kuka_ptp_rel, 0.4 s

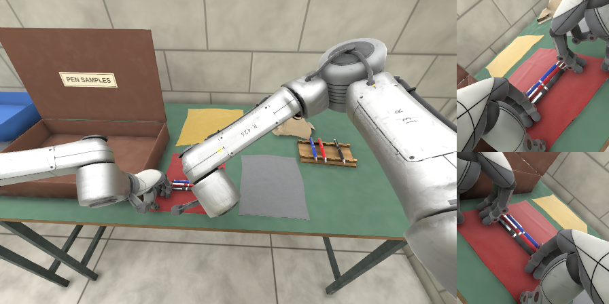R joints 94 30 -98 119 -133 79 -65, 478 9 838, 2 -1 -100, 100 8 2, 28, tips 15 29 134, 26 73 136, 7 73 135, -11 43 72. L joints 62 66 -72 125 -133 56 -123, 507 155 837, 2 0 -100, -89 45 -2, 28, tips 15 -29 134, 25 -73 135, 6 -73 136, -11 -74 131. Torso joints 668. Base. Camera 135 -9 1373, 72 -9 -69, -12 -99 0

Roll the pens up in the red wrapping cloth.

R: PTP_REL {A1 -0.15, A2 -0.17, A3 -0.07, A4 -0.16, A5 -0.16, A6 -0.01, A7 0.04}
R: GRIP(28.2)
L: PTP_REL {A1 -0.15, A2 -0.10, A3 0.00, A4 0.16, A5 -0.27, A6 0.14, A7 0.21}
L: GRIP(27.6)
